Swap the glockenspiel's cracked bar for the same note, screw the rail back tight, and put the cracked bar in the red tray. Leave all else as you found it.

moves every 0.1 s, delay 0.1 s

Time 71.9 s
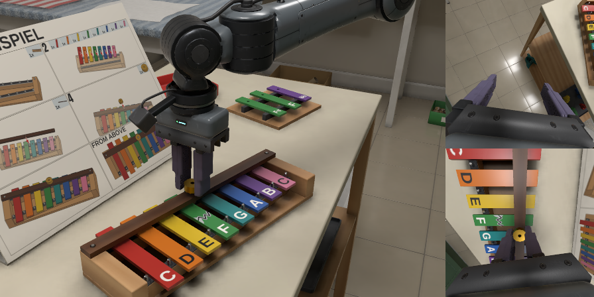C528 R494608415500600500413500550024e568542465 L592584362461591484451495587094e667483328

R499500500500446501500
R499500500500444500500
R499500500500444500500
R499500500500444501500
R499500500500444501500
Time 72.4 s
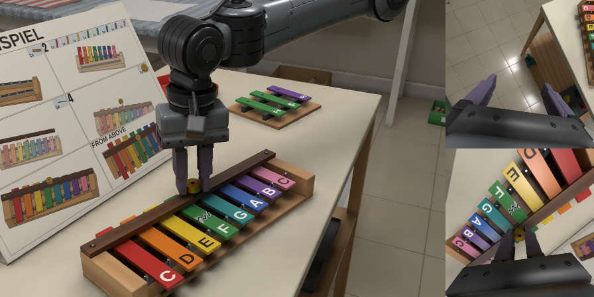C528 R494608415500600500412500452024e566542468 L592584362461591484451495587094e667484328

R499500500500445500500e487494505
R499500500500444500500
R499500500500444501500
R499501500500444501500
R499501500500444500500
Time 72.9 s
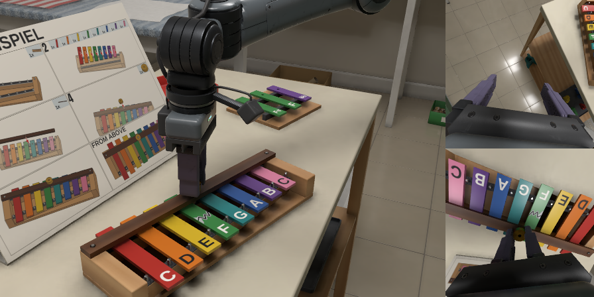C528 R494608415500600500487500401024e561539470 L592584362461591484451495587094e667484328

R499501500500445500500
R499501500500444501500
R499501500500444501500
R499501500500444500500
R499501500500444500500
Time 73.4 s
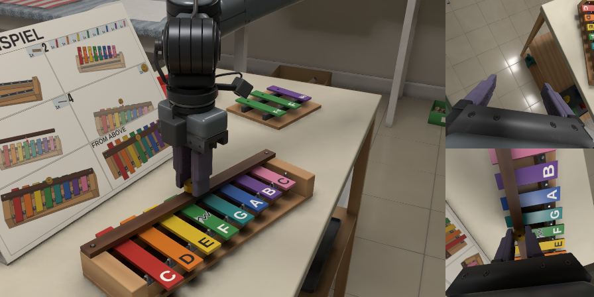C528 R494608415500600500586500448024e550530470 L592584362461591484451495587094e667484328

R499501500500445501500
R499501500500445501500
R499501500500444501500
R499501500500444501500
R499501500500445501500
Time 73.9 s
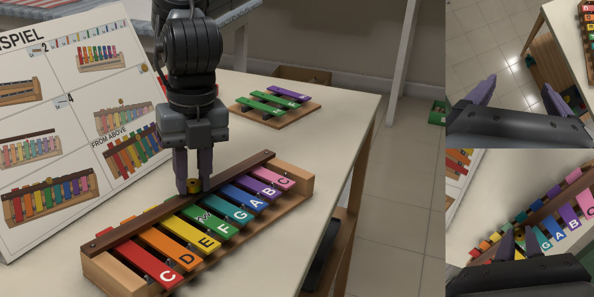C528 R494608415500600500587500548024e544523470 L592584362461591484451495587094e667484328

R499501500500444501500
R500501500500444501500
R499501501500445501500
R500501501500445500500
R500501501500445500500
